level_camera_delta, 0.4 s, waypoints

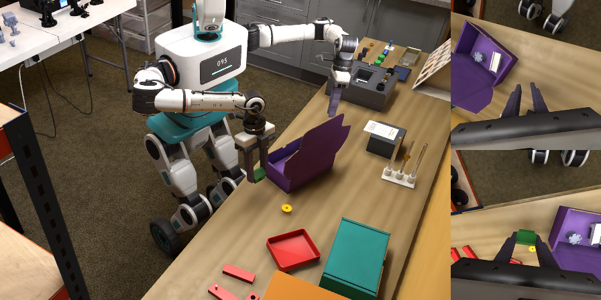R 125 953 1001, 11 98 -14, 77 1 64, 47. L 421 927 1320, -8 97 -23, 9 24 97, 25. Base. Camera 1064, 2 65 76, 100 -2 0

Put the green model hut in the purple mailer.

R590512631501500500495 L500500500 B500500500
